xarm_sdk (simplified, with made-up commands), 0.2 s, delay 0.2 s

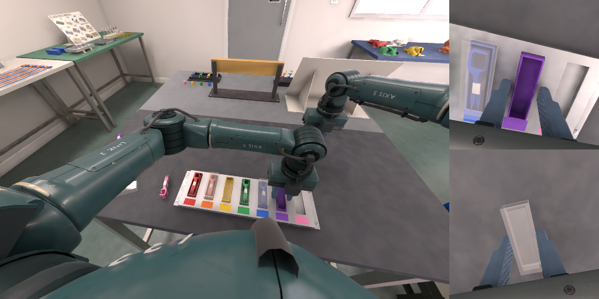R 587 -191 78, -1 0 -100, 7 -100 0, 30. L 377 -95 30, 0 0 -100, 6 -100 0, 34. Base. Head 13 46. Camera 108 18 469, 68 16 -72, 22 -97 0
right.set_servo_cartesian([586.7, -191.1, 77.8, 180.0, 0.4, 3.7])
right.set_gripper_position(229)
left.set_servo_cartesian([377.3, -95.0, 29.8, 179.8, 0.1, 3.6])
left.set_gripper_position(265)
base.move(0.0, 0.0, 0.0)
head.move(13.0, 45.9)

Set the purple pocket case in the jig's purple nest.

right.set_servo_cartesian([586.7, -191.1, 77.9, 180.0, 0.4, 3.7])
right.set_gripper_position(160)
left.set_servo_cartesian([385.6, -50.9, 69.3, 179.8, 0.1, 4.4])
left.set_gripper_position(342)
base.move(0.2, 0.3, 0.0)
